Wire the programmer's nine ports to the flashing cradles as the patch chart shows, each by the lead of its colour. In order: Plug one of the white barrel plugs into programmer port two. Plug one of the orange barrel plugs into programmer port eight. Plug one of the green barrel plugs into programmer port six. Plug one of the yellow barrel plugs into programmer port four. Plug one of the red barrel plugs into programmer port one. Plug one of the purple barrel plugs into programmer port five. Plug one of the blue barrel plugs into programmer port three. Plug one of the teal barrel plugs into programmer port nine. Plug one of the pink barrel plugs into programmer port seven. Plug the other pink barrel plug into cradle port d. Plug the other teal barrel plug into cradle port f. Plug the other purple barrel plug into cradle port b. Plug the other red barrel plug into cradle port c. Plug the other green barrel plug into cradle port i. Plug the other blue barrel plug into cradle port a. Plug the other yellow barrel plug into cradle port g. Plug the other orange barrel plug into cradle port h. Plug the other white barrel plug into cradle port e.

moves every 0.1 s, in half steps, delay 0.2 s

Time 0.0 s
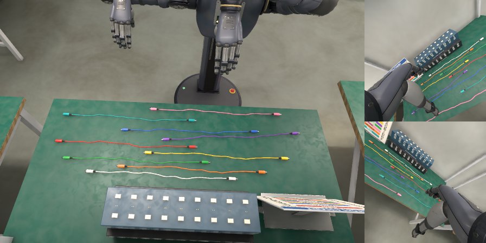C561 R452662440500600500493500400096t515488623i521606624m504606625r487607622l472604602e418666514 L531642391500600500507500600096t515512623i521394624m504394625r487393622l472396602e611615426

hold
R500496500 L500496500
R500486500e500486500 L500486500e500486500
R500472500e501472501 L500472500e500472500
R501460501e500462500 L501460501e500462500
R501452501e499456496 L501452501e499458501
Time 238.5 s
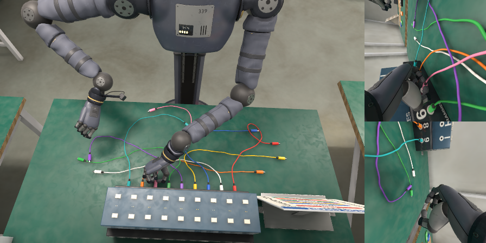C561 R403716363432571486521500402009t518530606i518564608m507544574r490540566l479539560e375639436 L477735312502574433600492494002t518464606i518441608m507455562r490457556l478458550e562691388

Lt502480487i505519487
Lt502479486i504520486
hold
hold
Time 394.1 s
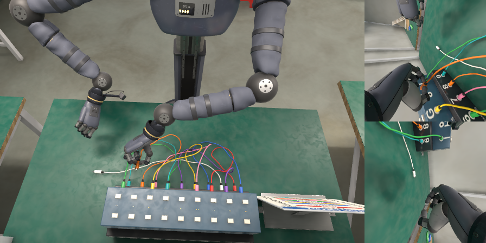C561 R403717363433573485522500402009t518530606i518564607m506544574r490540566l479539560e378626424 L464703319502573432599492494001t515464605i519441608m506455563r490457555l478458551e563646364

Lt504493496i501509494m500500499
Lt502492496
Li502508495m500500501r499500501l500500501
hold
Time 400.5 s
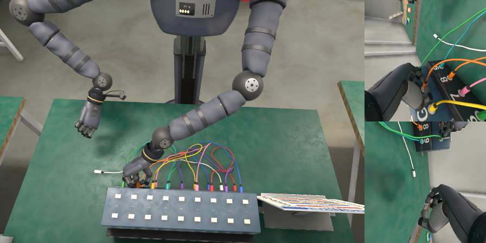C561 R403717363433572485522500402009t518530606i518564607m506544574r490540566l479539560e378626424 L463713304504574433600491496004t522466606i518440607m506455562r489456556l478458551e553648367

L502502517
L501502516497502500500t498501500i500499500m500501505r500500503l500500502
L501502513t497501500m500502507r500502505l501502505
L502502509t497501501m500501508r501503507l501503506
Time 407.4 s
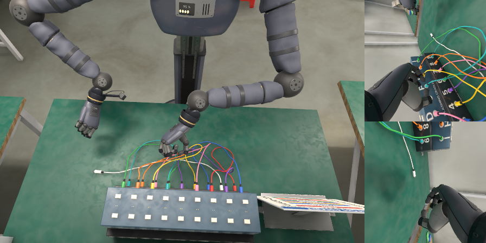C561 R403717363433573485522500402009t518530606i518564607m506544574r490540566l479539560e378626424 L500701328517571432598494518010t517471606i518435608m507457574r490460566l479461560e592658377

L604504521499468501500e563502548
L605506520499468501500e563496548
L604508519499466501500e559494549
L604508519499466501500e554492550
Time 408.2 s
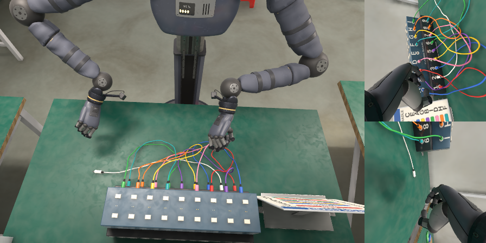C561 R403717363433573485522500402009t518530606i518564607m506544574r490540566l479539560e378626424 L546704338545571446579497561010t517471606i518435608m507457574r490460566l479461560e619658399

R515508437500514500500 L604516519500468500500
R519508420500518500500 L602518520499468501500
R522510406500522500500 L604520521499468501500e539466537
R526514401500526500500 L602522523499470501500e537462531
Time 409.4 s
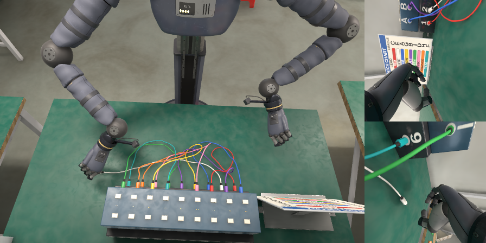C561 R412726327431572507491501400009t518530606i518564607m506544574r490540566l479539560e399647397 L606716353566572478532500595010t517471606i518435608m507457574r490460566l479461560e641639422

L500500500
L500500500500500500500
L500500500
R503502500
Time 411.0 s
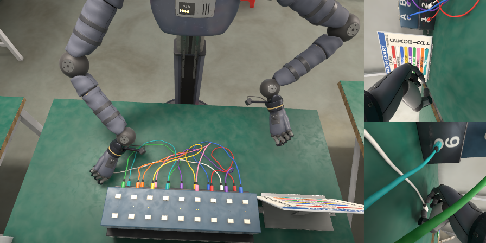C561 R416744327431572507491500400009t518530606i518564607m506544574r490540566l479539560e410657395 L607717354566572479531500595010t517471606i518435608m507457574r490460566l479461560e642638423

hold
R499504501t501504500i501496500
R499508501t501505500
R499512501
R500514503i500496501
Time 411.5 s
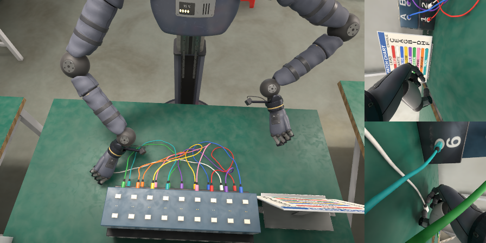C561 R416744327431572506491500400009t517530606i518564607m506544574r490540566l479539560e410657395 L607717354566572479531500595010t517471606i518435608m507457574r490460566l479461560e642638423

R501516504i500496501
R501518504
Rt501502501i501496501
R501520507t501498501i500496501
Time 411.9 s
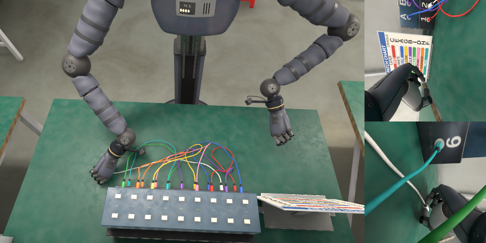C561 R416744326430572506491499400003t517534606i518561607m506544574r490540566l479539560e411657395 L607717354566572478531500595010t517471606i518435608m507457574r490460566l479461560e642638423

R501522507i500498501
Rt502506497i501493497m500500499r500500499l500501499
Rt503515492i503486492m500500497r500500497l501500497
Rt504521487i504481488
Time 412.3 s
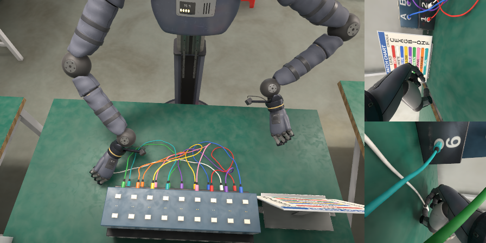C561 R416744326430572505491498400003t517534606i518560607m506544574r490540566l479539560e411657395 L607717354566572478531500595010t517471606i518435608m507457574r490460566l479461560e642638423

Rm500500497r500500497l501501497
Rm500500497r500500497l501501497
Rm500500497
Rm500500497r500500497l500500498
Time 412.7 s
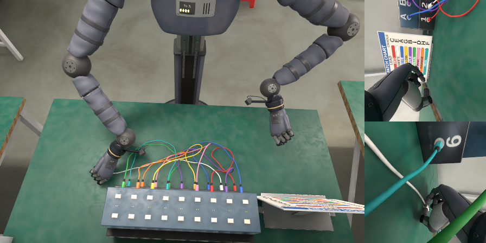C561 R415744326430572505491498400001t517536605i518560606m506544571r490540563l479539557e411657395 L607717354566572478531500595010t517471606i518435608m507457574r490460566l479461560e642638423

hold
R499504499500500500500m500500497r500501497l500500498
R500508503503500500500
R502512509m500500497r500501498l500501498
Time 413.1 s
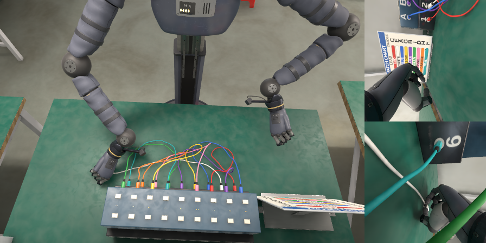C561 R416744326430572505491498400001t517536605i518560607m506544567r490540560l479540554e411657395 L607717354566572478531500595010t517471606i518435608m507457574r490460566l479461560e642638423

R504510513503498500500
R505504514
R508492523m500501498r500501499l500501499
R510482532
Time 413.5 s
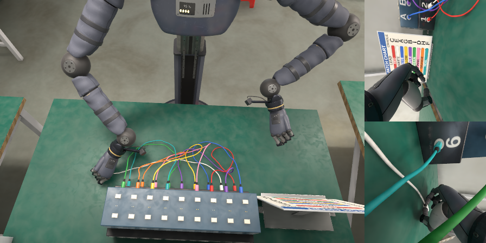C561 R416744327430572505491499400001t517536605i519560607m506544564r490541557l478541552e410657396 L607717354566572479531500595010t517471606i518435608m507457574r490460566l479461560e642638423

R515474543503492500500t502518488i503482488r500501499
R522474553501482499500t501515491i503485491r500501499
R523480560501474499500t501513493i502487493
R524486562501468499500t501515491i503485491r499501499
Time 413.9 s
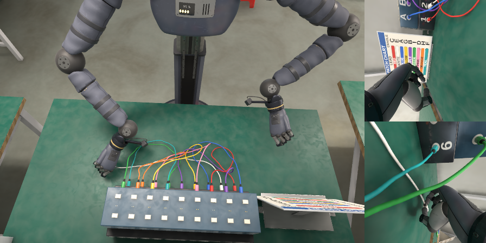C561 R419740334431572503496500400001t518536606i519559607m506545562r490542556l478542551e406656399 L607717354566572479531500595010t517471606i518435608m507457574r490460566l479461560e642638423

R524488559501464499500t501517489i503484490e460472531
R523490555501462499500t502520487i504482488
R523492552503462497500t502520486i504481487
R523496552504464499500t502522486i504479487
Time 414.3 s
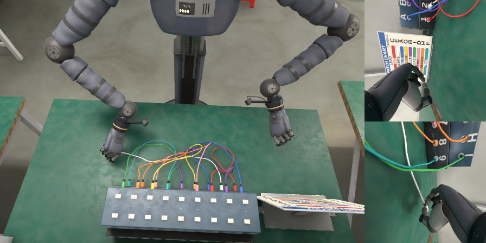C561 R424736347433573487520501402001t518536606i519559607m506545562r489543556l478542551e397651407 L607717354566572479531500595010t517471606i518435608m507457574r490460566l479461560e642638423

R523496549501464499500
R522496548501464499500t502520487i504481488
R523496546503464497500t502518488i504483488
R524496543503462497500t502518489i504484489
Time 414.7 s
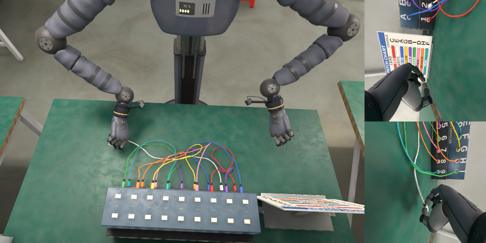C561 R429735357439574470546502411001t518536606i518559608m506545562r489543556l478542551e390646413 L607717354566572479531500595010t517471606i518435608m507457574r490460566l479461560e642638423

R524496543501462499500t501513492i503487492m500501499r500501499l500501499e481476515
R524498543501464499500i503488492
R525498542503464497500t501511494i502490494
R526498544503462497500t501510495m500500501l501499501
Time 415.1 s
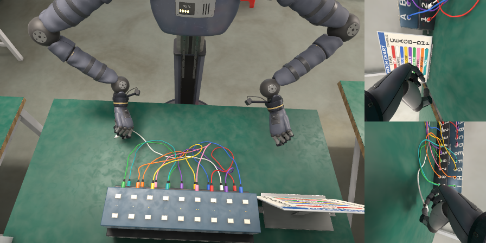C561 R435734366450575456569503427001t518536606i519559608m506545562r489543555l478542550e386641417 L607717354566572479531500595010t517471606i518435608m507457574r490460566l479461560e642638423

R528498542503462497500t502511495i499489493r500500501
R529498541503464497500t502510495i501489493
R531496537501464499500
R531498537501464499500
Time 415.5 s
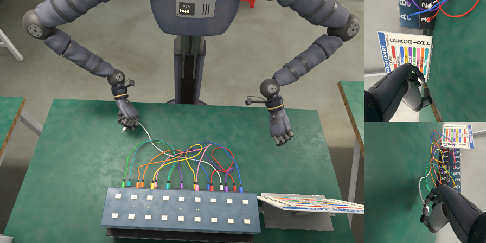C561 R441734375465577446586503449001t516536606i519559608m506546562r490543555l478542551e383637421 L607717354566572479531500595010t517471606i518435608m507457574r490460566l479461560e642638423

R535498538503462497500
R538498536503462497500e497490494
R541496533503464497500
R545496529503464497500
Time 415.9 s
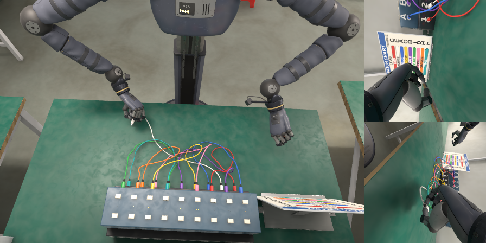C561 R449733383482578440597502475002t516536606i519559608m506546562r490543556l478542551e381634423 L607717354566572479531500595010t517471606i518435608m507457574r490460566l479461560e642638423

R548494526503462497500
R553494522503462497500
R559492517501464499500
R565488511501464499500
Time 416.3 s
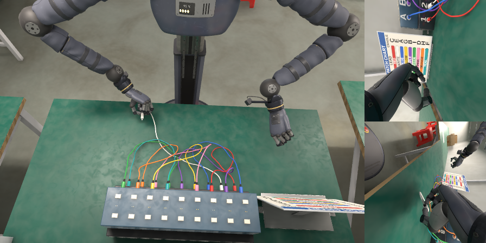C561 R460732389500579439600501502002t516536606i519559608m506546562r490543556l478542551e382634421 L607717354566572479531500595010t517471606i518435608m507457574r490460566l479461560e642638423

R572480505501470499500e518512451
R581472494501478499500t503511494e529512428
R587460480500492500500t503510495e539512415
R586450470499504501500e546510411
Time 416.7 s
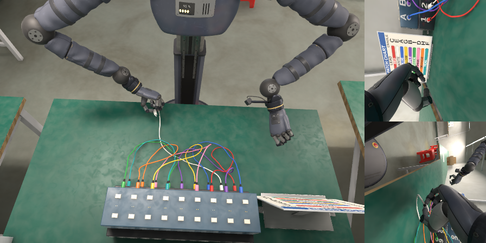C561 R475729391516579441597500526002t516536606i519559608m506546562r490543556l478542551e384636414 L607717354566572479531500595010t517471606i518435608m507457574r490460566l479461560e642638423

R577442462497510503500t502510495e549504414
R566438453497512503500e547494421
R555438439497512503500
R544444424497512503500
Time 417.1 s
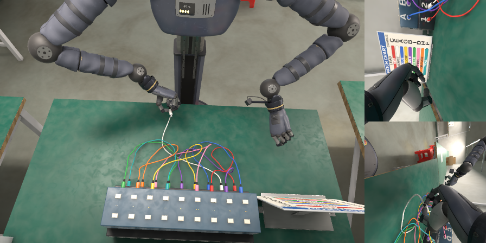C561 R492718384513578439597502523002t518535606i519559608m506546562r490543556l478542551e394638396 L607717354566572479531500595010t517471606i518435608m507457574r490460566l479461560e642639423

R534454412496512504500
R527462405494514503500e533468448
R517472400496514501500e530464453
R512478397496514501500
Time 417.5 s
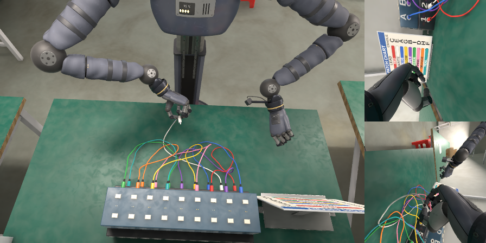C561 R501707367506577436599505515002t518535606i519559608m506546562r490543556l478542551e403634382 L607717354566572479531500595010t517471606i518435608m507457574r490460566l479461560e642638423

R507486396494512503500
R504492395496512504500
R500496394497512503500t501512494
R500498394496510501500t501514492i502487492e529478473
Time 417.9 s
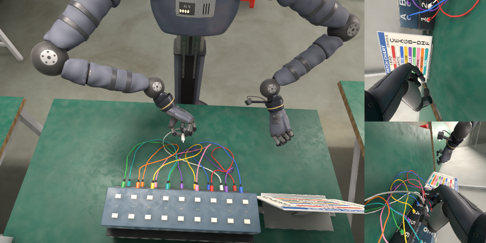C561 R503703345498574433600507505002t518535606i519559608m506546562r490543556l478542551e409627373 L607717354566572479531500595010t517471606i518435608m507457574r490460566l479461560e642638423

R500502405496508501500t502516490i503485490
R496504419499506501500t502518489i503483489
R496504439499504501500t503520487i503481487
R498502459t502517490i503485490r500500499
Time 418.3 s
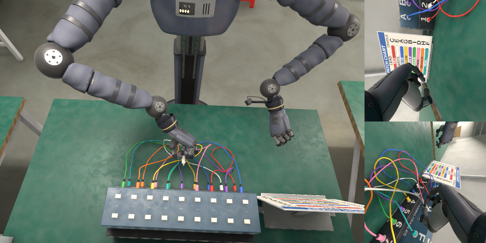C561 R504703323492573432600508497002t517535606i518559608m506546562r490543556l478542551e416623367 L607717354566572479531500595010t517471606i518435608m507457574r490460566l479461560e642638423

R499500479t501512493i502488493m500500499l500501499
Rt501510494i501490494
hold
hold
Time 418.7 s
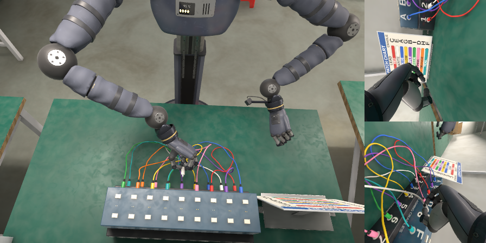C561 R503703316491573432600509496002t517535606i518559608m506546562r490543555l478542550e419621365 L607717354566572479531500595010t517471606i518435608m507457574r490460566l479461560e642638423

hold
R499512496501500499500
R499526490504502499500
R498534483506502500500
R497536479506500500500
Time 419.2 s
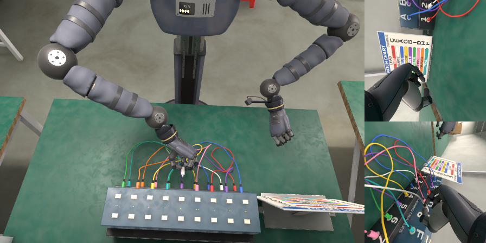C561 R503704315491573432600508496002t517535606i518559608m506546562r490543555l478543550e419622365 L607717354566572479531500595010t517471606i518435608m507457574r490460566l479461560e642638423

R497530479504500499500
R499520482
R498510483
R499504484
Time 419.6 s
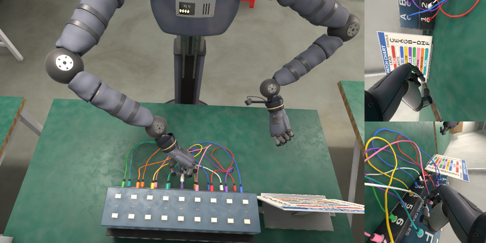C561 R503712311491575435600508496002t517535606i518559608m506546562r490543555l478543550e422625365 L607717354566572479531500595010t517471606i518435608m507457574r490460566l479461560e642638423

R499502484
R498500486
R499500487
R499500490
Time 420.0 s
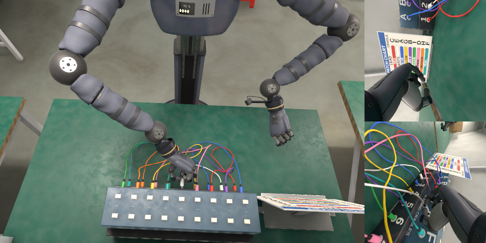C561 R503713308491576435600508496002t517535606i518559608m506546562r490543555l478543550e424626364 L607717354566572479531500595010t517471606i518435608m507457574r490460566l479461560e642638423

R499500490
R498498491
R499498493
R498498491t501512494i502489493m500499501r500500501l501499501
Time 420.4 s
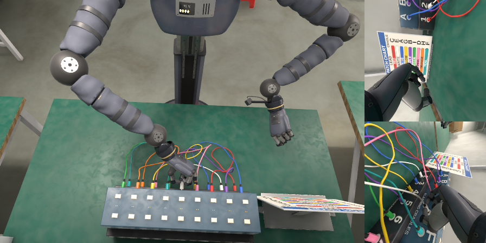C561 R502713305491576435600508496002t517535606i518559608m506546562r490543555l478543550e425626363 L607717354566572479531500595010t517471606i518435608m507457574r490460566l479461560e642638423

R498498491t501514493i503487492
R496498490t501516491i503485491
Rt502518489i504483489
Rt502520487i504481487
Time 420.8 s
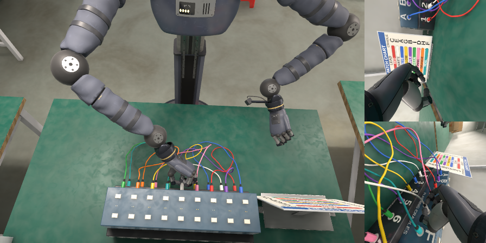C561 R502713304491576435600508496002t518535606i518559608m506545562r490543556l478542551e426625363 L607717354566572479531500595010t517471606i518435608m507457574r490460566l479461560e642638423

Rt503522486i504480486
hold
hold
hold
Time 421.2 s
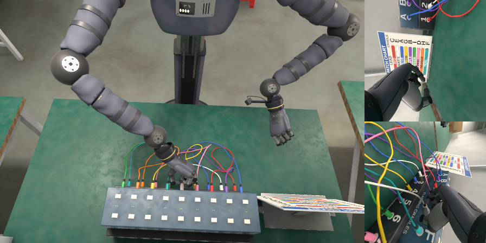C561 R502713304491576435600508496001t518535606i519559608m506545562r490543556l478542551e426625363 L607717354566572479531500595010t517471606i518435608m507457574r490460566l479461560e642638423

hold
R496500493
R496502490
R496502487
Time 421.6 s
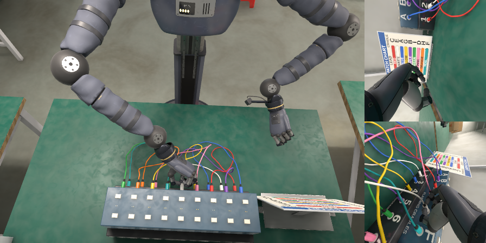C561 R502713304491576435600508496001t518535606i518559608m506545562r490543556l478542551e426625363 L607717354566572479531500595010t517471606i518435608m507457574r490460566l479461560e642638423

R495500486
R494500484
R492500483
R491500481
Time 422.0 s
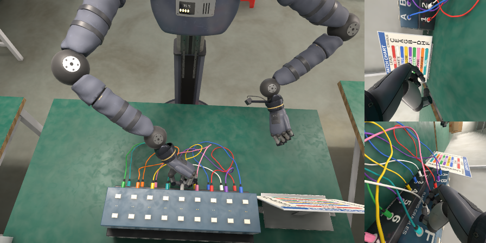C561 R503713304491576435600508496001t519535606i518559607m506545562r490543556l478542551e426625363 L607717354566572478531500595010t517471606i518435608m507457574r490460566l479461560e642638423

R492500480
R491500478
R491500478t500523485
R492500477
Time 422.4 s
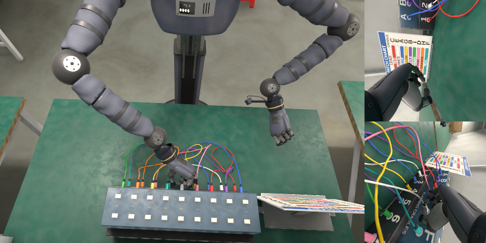C561 R503713303492576435600508496001t520535606i518558607m506545562r490543556l478542551e427625363 L607717354566572478531500595010t517471606i518435608m507457574r490460566l479461560e642638423

R491500476
hold
hold
R495500488
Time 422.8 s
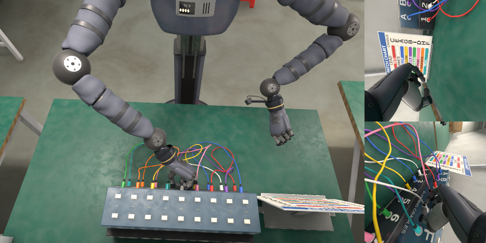C561 R502713302492576435600508496001t520535607i518558607m506545562r490543556l478542551e427624362 L607717354566572478531500595010t517471606i518435608m507457574r490460566l479461560e642638423

R495500494
R496500496
hold
hold
R497500497t499518488i503484491
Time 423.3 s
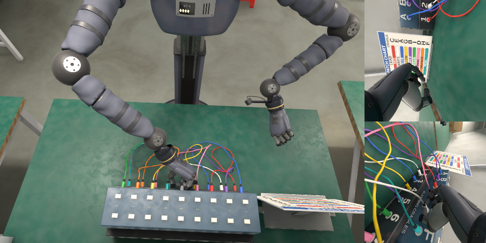C561 R502713302491576435600508496001t520535607i518558607m506545562r490543556l478542551e427625362 L607717354566572479531500595010t517471606i518435608m507457574r490460566l479461560e642638423

R499500501t499506497i501494498
Rt500499500i500501500
R500502503t500497500i499502499
Rt501496501i499503499
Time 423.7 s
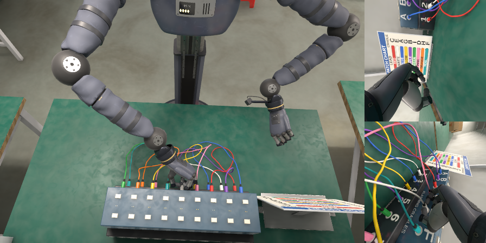C561 R502713302491575435600508496001t519535607i519559608m506545562r490543556l478542551e427625363 L607717354566572479531500595010t517471606i518435608m507457574r490460566l479461560e642638423

R500500503t501496501i500504500
R500492506t500497500m500500502r500499501l500499501
R500484511t499498499i500502501m500499506r500500503
R499474520m500498507r500498506l501498505e490472495
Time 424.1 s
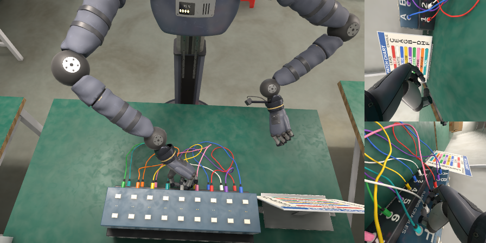C561 R502713303491576435600508495007t520532607i518562607m506545562r490543556l478542551e426625363 L607717354566572479531500595010t517471606i518435608m507457574r490460566l479461560e642638423

R499468531t498499499i499501500m500499507r500499504l501499504e485470498
R495462548500506500500m500500506r500497504l501498504e468482510
R487464566499512499500t499500500r500498503l501499503e455498522
R474472581497516497500r500499503e445514534
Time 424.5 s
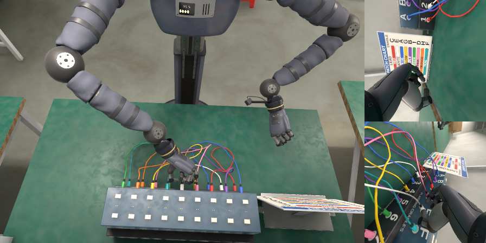C561 R502708307491575435600508496009t518530606i518564608m506543570r490541561l479540555e424620362 L607717354566572479531500595010t517471606i518435608m507457574r490460566l479461560e642639423

R461482590496518496500l500500502e439524545
R448490588496520496500m500500501r500500502
R438496584494522497500r500500502
R433504581494522497500l500501501
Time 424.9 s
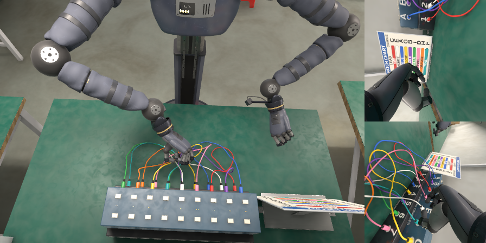C561 R497702323485575435599506485009t517530606i518565607m506543573r490540564l479538558e412622369 L607717354566572479531500595010t517471606i518435608m507457574r490460566l479461560e642638423

R433506578496520496500
R440508571496518496500e452518560
R451510564496514498500
R465510548497510500500
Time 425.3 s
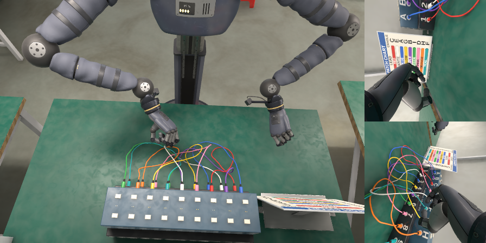C561 R483701341478573435595502469009t517530606i518565607m506543574r490540566l479539559e398628384 L607717354566572479531500595010t517471606i518435608m507457574r490460566l479461560e642638423

R477508534500506500500
R489504518500504500500
R497502506
hold
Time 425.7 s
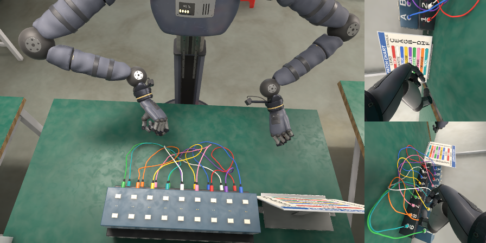C561 R474703352474572436592500462009t517530606i518565607m506543574r490540566l479539560e392631393 L607717354566572479531500595010t517471606i518435608m507457574r490460566l479461560e642638423

hold
hold
hold
hold
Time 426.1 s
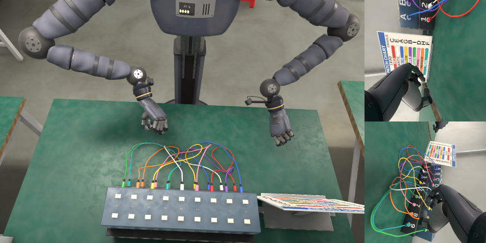C561 R474703352473572436592500461009t517530606i518565607m506543574r490540566l479539560e392631393 L607717354566572479531500595010t517471606i518435608m507457574r490460566l479461560e642638423

hold
hold
hold
hold
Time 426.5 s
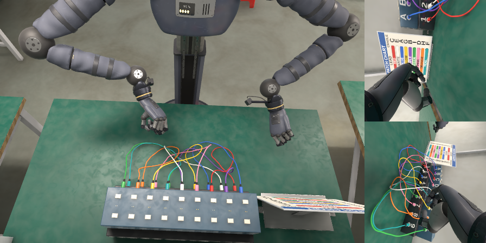C561 R474703352473572436592500461009t517530606i518565607m506543574r490540566l479539560e392631393 L607717354566572479531500595010t517471606i518435608m507457574r490460566l479461560e642639423

hold
